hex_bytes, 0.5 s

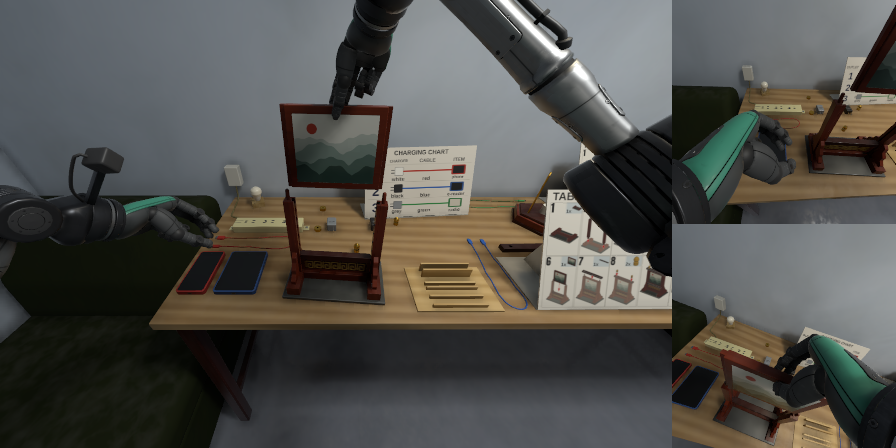R 3 84 465, -30 95 4, 9 -2 100, 11, tips 15 32 124, 24 57 125, 6 58 125, -10 43 56, -22 42 51. L -244 284 354, 61 77 16, 25 0 -97, 20, tips 15 -29 124, 24 -65 126, 6 -64 125, -10 -40 66, -22 -39 59. Base. Head 0 30. Camera 1335, 0 59 81, 100 0 0

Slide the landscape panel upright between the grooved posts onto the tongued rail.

79E80289F7CC84E85EFFF800800800800800800800800800800800800800800800800800800800800800CAB800800800800800800800800800800800800800800800800800800800800
